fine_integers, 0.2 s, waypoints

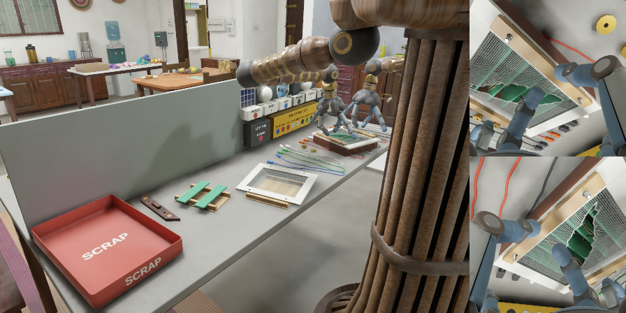R 735 -84 894, -7 14 -99, -45 88 16, 28, tips 0 -26 177, 143 0 160, 0 22 177, -139 0 163. L 647 90 894, 7 -15 -99, -45 88 -17, 26, tips 0 25 177, 143 0 160, 0 -21 177, -143 0 160. Base. Camera -799 576 1397, 92 -1 -39, -2 -100 -3
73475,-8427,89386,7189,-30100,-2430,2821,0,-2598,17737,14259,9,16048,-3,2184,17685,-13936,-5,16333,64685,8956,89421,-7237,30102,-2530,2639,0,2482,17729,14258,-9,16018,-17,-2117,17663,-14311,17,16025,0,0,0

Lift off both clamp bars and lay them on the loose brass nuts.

73578,-8385,89201,7183,-30065,-2619,2187,0,-2367,17585,13459,9,16648,-5,1777,17456,-13436,-5,16733,64741,8892,89240,-7237,30102,-2530,2851,0,2582,17829,14558,-9,15718,-17,-2617,17863,-14411,17,15925,0,0,0
